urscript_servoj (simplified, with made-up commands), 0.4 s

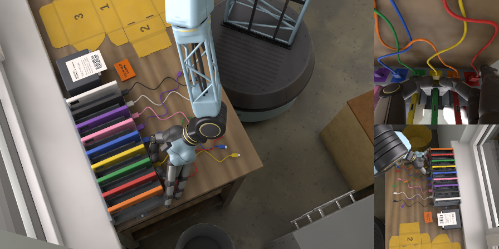R joints 18 63 24 104 63 -46 -128, 809 -100 776, 45 -43 -78, 69 73 0, 10, tips 0 -18 158, 30 107 171, 0 15 161, -30 126 155. Torso joints 563. Camera 1074 108 2052, -31 -13 -94, -38 92 0
servoj([0.3083, 1.0966, 0.4251, 1.8197, 1.0996, -0.7965, -2.2308])
rq_move(238)
set_thumb([0.000, -0.018, 0.158])
set_index([0.030, 0.107, 0.171])
set_middle([0.000, 0.015, 0.161])
set_ring([-0.030, 0.126, 0.155])
set_torso([0.563])

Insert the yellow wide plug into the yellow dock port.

servoj([0.3076, 1.0880, 0.4264, 1.8277, 1.1039, -0.7973, -2.2307])
rq_move(219)
set_thumb([0.000, -0.027, 0.159])
set_middle([0.000, 0.019, 0.161])
set_ring([-0.030, 0.127, 0.155])
